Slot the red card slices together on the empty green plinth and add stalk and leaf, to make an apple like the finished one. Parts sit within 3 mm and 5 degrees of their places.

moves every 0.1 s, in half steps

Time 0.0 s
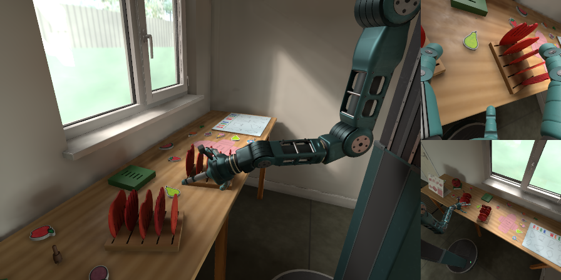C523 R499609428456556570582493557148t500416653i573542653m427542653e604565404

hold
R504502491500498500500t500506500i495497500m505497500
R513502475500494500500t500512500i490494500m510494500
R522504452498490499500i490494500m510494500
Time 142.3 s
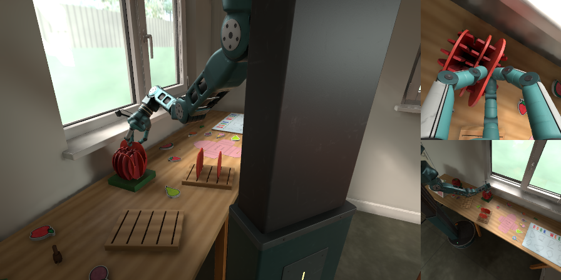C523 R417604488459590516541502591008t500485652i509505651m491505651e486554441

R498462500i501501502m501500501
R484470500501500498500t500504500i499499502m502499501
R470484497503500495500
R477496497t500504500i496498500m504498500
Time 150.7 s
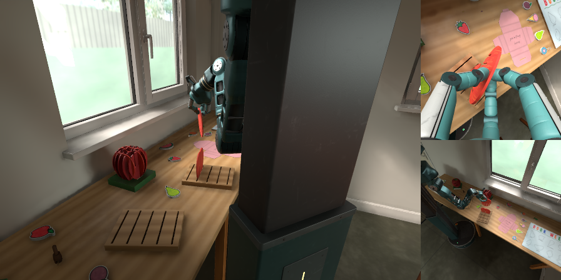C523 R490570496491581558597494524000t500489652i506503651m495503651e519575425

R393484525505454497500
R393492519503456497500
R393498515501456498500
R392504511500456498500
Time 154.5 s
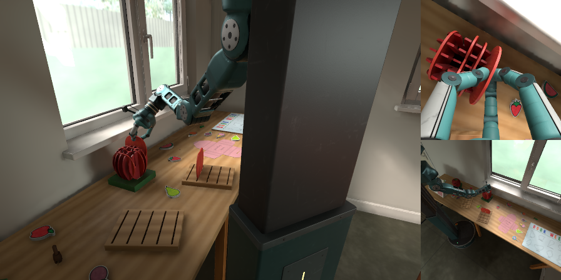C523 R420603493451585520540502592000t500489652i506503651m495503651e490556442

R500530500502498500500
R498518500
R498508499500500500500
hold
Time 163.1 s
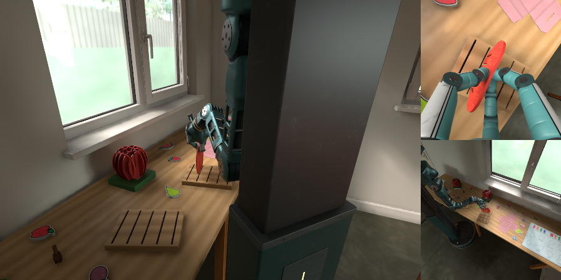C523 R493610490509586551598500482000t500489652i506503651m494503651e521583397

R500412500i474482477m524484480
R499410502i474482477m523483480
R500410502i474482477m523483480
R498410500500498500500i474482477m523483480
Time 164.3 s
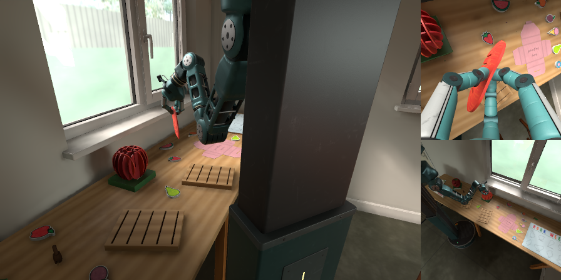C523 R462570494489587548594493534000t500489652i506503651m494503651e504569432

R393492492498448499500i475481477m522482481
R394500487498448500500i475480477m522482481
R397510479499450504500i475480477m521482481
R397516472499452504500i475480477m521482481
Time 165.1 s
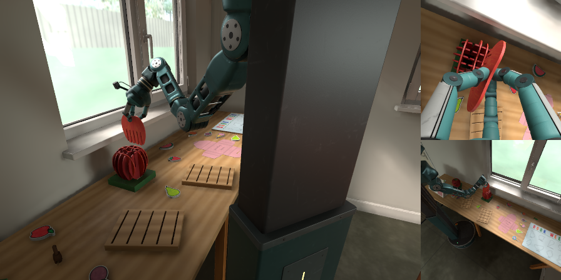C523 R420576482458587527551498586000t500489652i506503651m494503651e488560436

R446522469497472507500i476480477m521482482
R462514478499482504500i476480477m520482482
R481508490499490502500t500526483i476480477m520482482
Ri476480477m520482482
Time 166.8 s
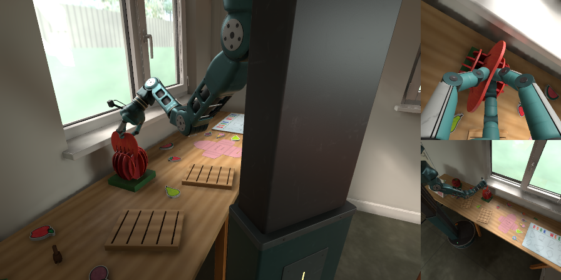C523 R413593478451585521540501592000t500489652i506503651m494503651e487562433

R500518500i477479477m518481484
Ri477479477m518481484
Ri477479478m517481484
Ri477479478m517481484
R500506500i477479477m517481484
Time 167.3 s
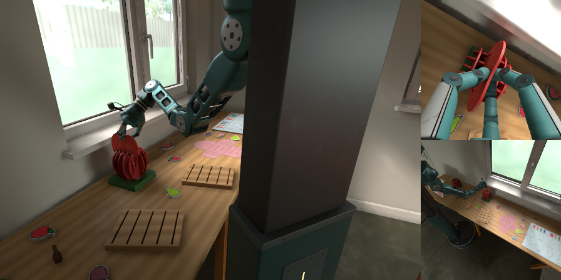C523 R413595478451585521540501592000t500489652i506503651m494503651e488562432

R500516500i477479478m517481485
R500524500i477478478m517481485
R500528500i478478478m517481485
R500530502i478478478m517481485
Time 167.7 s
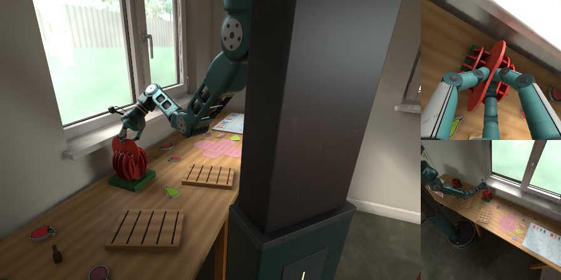C523 R413599478451585520540501592000t500489652i506503651m494504651e488563432

R500534502i478478478m516481485
R500534500i478478478m516481485
R498532500i478478478m516481485
R498524500i478478478m516481485
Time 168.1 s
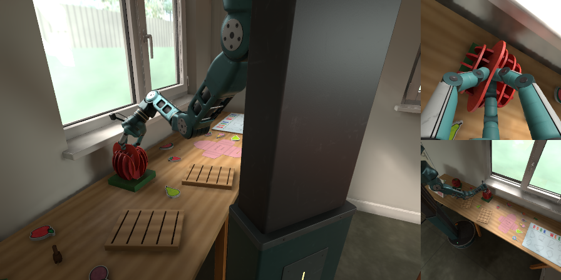C523 R413606478451585520540501592000t500489652i506503651m494504651e489564431

Ri478478478m516481485
Ri478478478m516481485
Ri478478478m515481486
Ri478478478m515481486
Rt500514493i487489491m509491494
Rt500499500i499500500m501500500
Ri501500500m499500500
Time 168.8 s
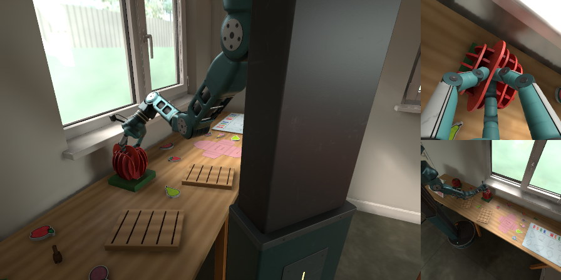C523 R413607478451585521540501592001t500488653i506504652m493504652e489564431

R500502500t500499499i501501499m499501499
Rt500499499i501501499m498501499
Rt500498499i502501499m498501499
Ri503501500m497502500
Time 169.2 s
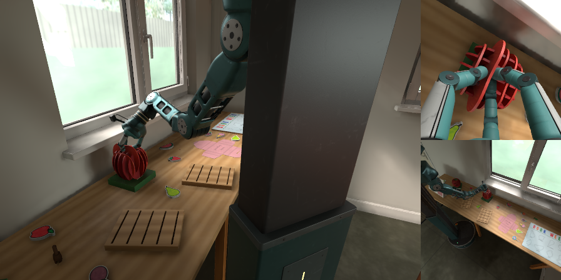C523 R413607478451585521540501592007t500485652i509505651m491505651e489564431

hold
R500492500
R500478500t500501500i502501500m498501500
R500466500i502501501m498501501
R500460500i502501501
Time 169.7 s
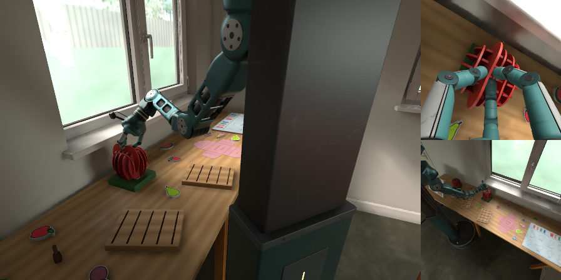C523 R413603478451585521540501592011t500485652i511506652m488507652e489564431

R492466500t500504500i497498501m503499501
R479476499500500498500
R475490498499500496500t500504500i496497500m504498500
R485500499t500504501i495497500m505497500
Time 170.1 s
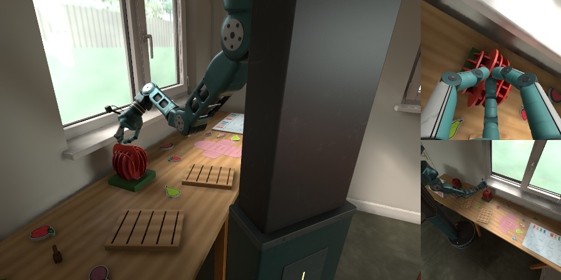C523 R410598478453586520540500592005t500489652i509505653m491505653e486561432

R496512499t500504501i495497500m505497500
R502524500t500505500m505497500
R502532500t500504498i495497497m504498498
R502538500t500506497i492496496m506497497
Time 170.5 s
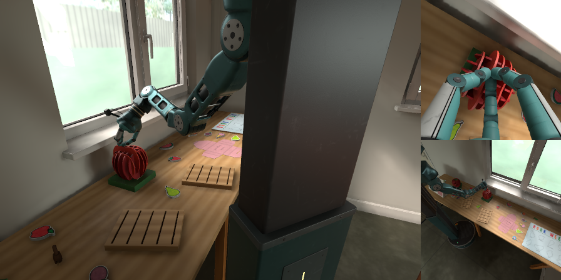C523 R409602477453586520540500592000t500491654i507504654m494504653e486561432

R500536500
R500530498
R500520498
Ri493496496
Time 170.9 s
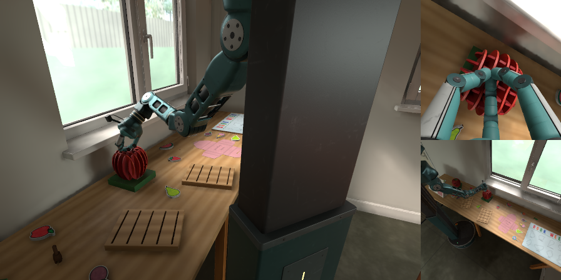C523 R409607477453586521540500592000t500492653i507504654m494503653e486562432

Rm505497497
R500508500
Ri494496496
R500496498t500503498i496497497m502499498
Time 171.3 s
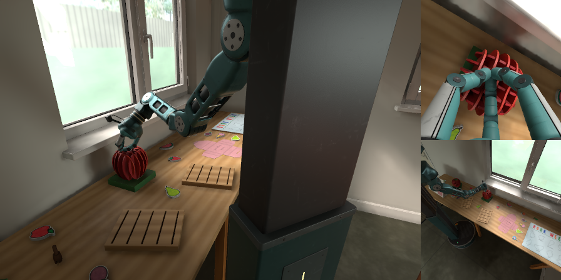C523 R409607477453586521540500592000t500492653i507504654m495503652e486562432

R500478498t500495499i503502498m495503500
R494460481500504500500t500487500i512507499m488507500
R488452449502510500500t500485500i514508499m486508500
R487460417501516498500
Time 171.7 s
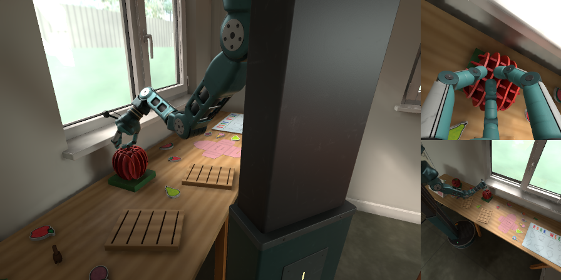C523 R408601473454586522543500590018t500481653i515508652m485508652e486564428

R483468399500520498500
R483478393498522500500
R485486391494522501500
R487494392490520500500
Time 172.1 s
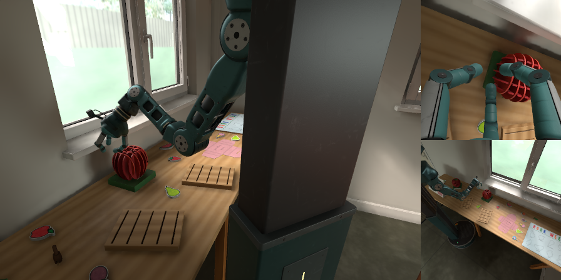C523 R406596451458587528556501583031t500476653i521512652m479512652e488572414

R489500392487520499500t500501500i499500500m501500500
R489510392485520497500
R485518393483520496500
R484526395480520494500
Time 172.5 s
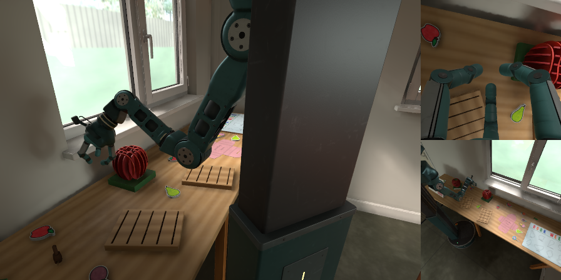C523 R403597429464590525568507573030t500477653i520512652m480512652e490576403

R482534397478518493500
R481542402479516488500
R480548404480516486500
R476552407480516484500
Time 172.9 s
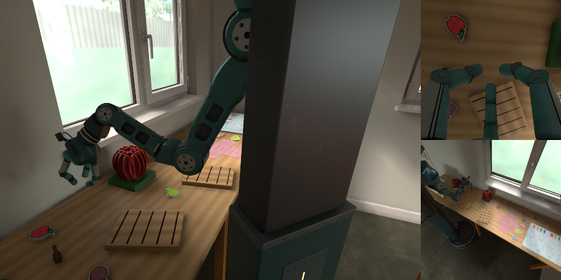C523 R400606407474595515578511562030t500477653i520512652m480512652e489576396

R477556409482514484500
R477558411484512483500
R477560411485512481500
R478558415488512482500
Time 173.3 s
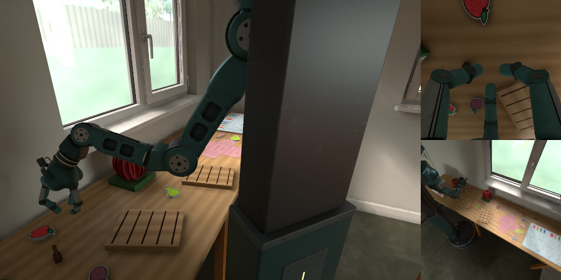C523 R396618388488599506585507553030t500477653i520512652m480512652e482573390

R482554422490510484500
R487544435493508487500
R489532453494506491500
R494520473497504495500
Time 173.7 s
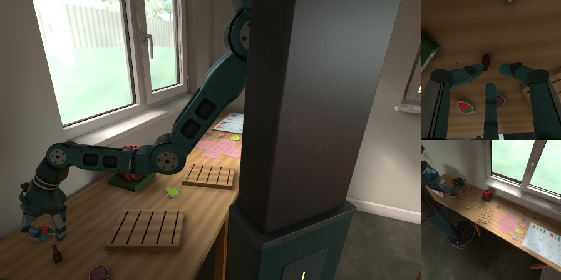C523 R393628374499600501588500547030t500477653i520512652m480512652e475569385

hold
R501500498
hold
hold
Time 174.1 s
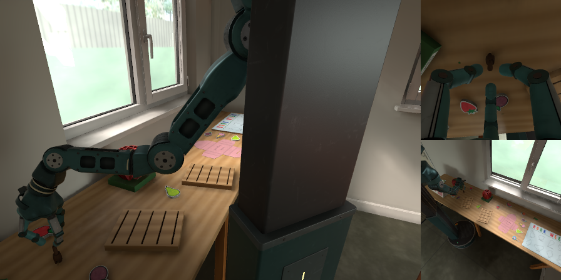C523 R393629372500600500588500547030t500477653i520512652m480512652e474568385

R500512500
R501526498
R501534498
R501536498
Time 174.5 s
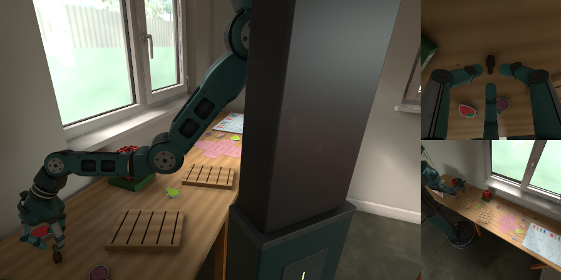C523 R393633372500600500588500547030t500477653i520512652m480512652e474568385

R500532500
R500526500
hold
R500504500
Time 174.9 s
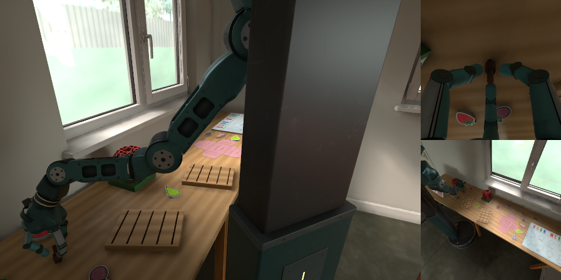C523 R393639372500600500588500547030t500477653i520512652m480512652e473568385

hold
Rt500505500i496498500m504498500
hold
Rt500505500i496498500m504498500
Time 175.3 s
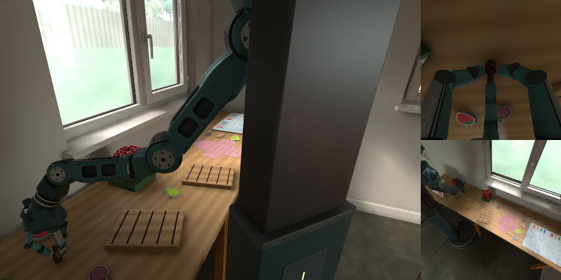C523 R393639372500600500588500547022t500481653i517510652m483510652e473568385

Rt500505500i496498500m504498500
Rt500505500i496498500m504498500
Rt500505500i496498500m504498500
Rt500505500i496498500m504497500
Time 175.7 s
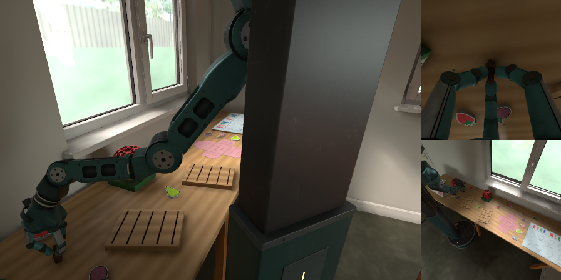C523 R393639372500600500588500547013t500487653i513508652m487508652e473568385

Rt500505500i496498500m504497500
Rt500505500i496498500m504497500
Rt500505500i496497500m505497500
Rt500503498i496498498m504498498
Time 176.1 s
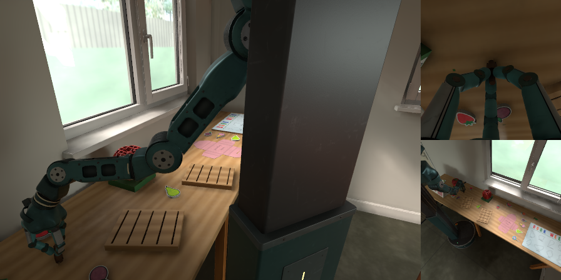C523 R393638372500600500588500547006t500491654i511506653m489506654e473568385

Rt500507495i491495494m509495494
Rt500511493i486492490m514492490
hold
Rt500510495i487493492
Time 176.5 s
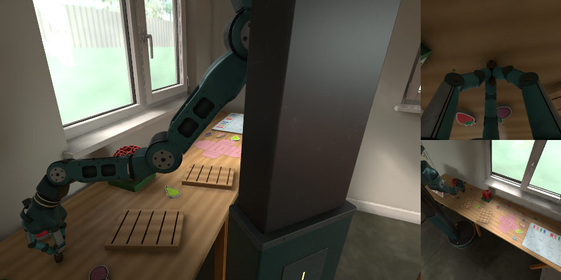C523 R393639372500600500588500547004t500492652i510506652m490506652e473568385

hold
hold
R500480502
R501458506500502502500
R503436524500504508500
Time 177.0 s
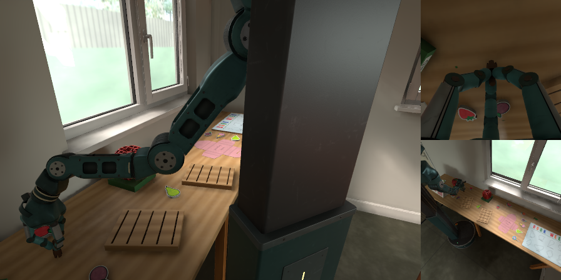C523 R393633373499600500589501546004t500492652i510506652m490506652e475569385

R506426544499508515500
R507420564499512521500
R509420576500514525500
R510422580502514526500
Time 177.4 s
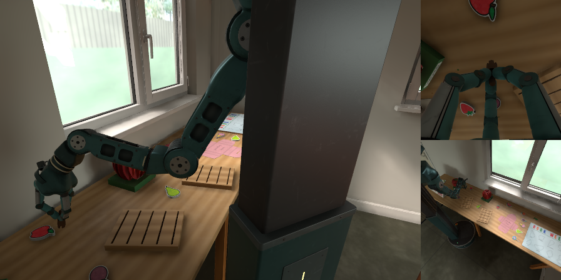C523 R394616386482598500591516538004t500492652i510506652m490506652e484574389

R511422582504516526500
R513424583505516523500
R514428585505516519500
R516434589504516518500
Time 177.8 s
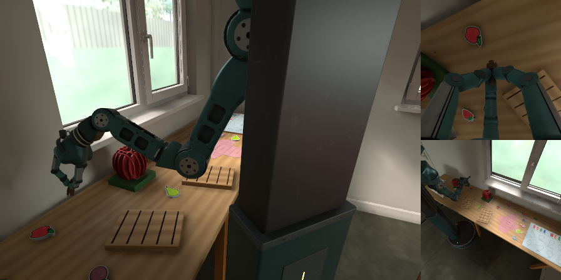C523 R396600404467594506591530528004t500492652i510506652m490506652e491577394

R515438593506518515500
R516448597504520509500
R517456599503520505500
R518464603502520500500
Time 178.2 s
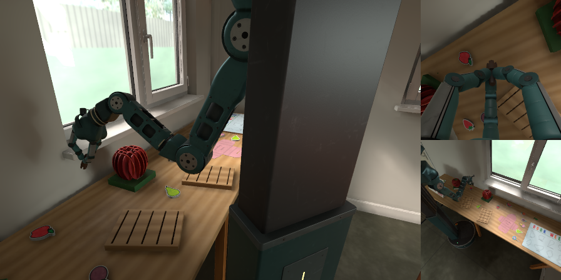C523 R400590425462592513592536517004t500492652i510506652m490506652e491577399

R519474607501520494500
R519484610498520490500
R519496610495518487500
R519506610492518481500
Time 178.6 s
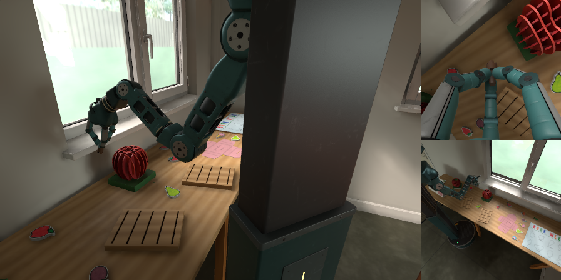C523 R403588448471595515596529503004t500492652i510506652m490506652e486573409

R523514610491518478500
R525522609486518476500
R526526605484518475500
R529528598484516477500
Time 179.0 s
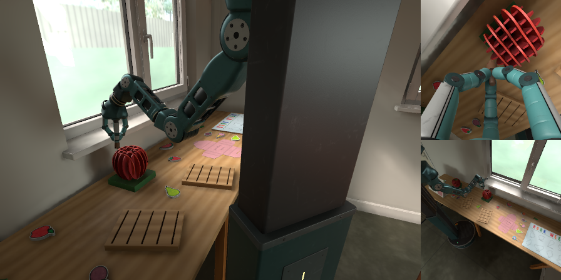C523 R409592470490599507599511488004t500492652i510506652m490506652e480563423

R529526588485514479500
R523522564488510484500
R514514544491508490500
R507508521
